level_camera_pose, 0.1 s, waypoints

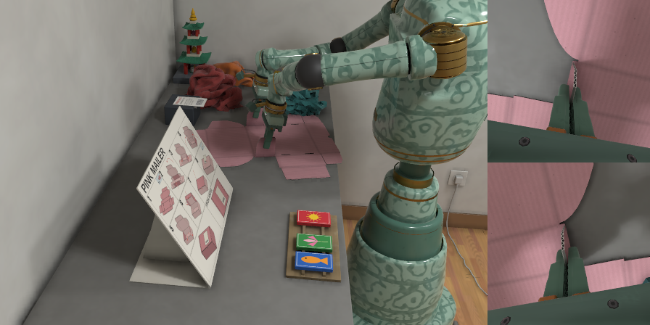R 57 808 1739, -17 98 -2, -13 -1 99, 2. L 88 810 1512, -17 98 -4, -13 1 99, 2. Base. Camera 1659, 1 50 86, 100 -2 0
R514702685483598498487499599002 L522703628483598496487501599002 B500500500

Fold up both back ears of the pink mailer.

R514702681482598498487500599000 L519703626482598497487500599000
